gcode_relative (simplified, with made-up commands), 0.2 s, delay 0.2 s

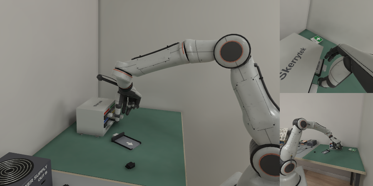R 699 139 863, 11 6 -99, 55 -83 1, 89, tips 21 12 177, 33 123 178, 9 120 178, -14 55 91, -31 55 84. Base. Camera -85 690 1251, 73 -62 -27, -63 -77 6

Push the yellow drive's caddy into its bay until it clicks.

G91 G1 X-1.7 Y-0.2 Z-0.8 A2.9 B-2.6 C-0.9 S64.9
M100 (thumb) 0.1 7.9 0.0
M100 (index) 0.0 -9.4 0.0
M100 (middle) 0.0 -8.5 0.0
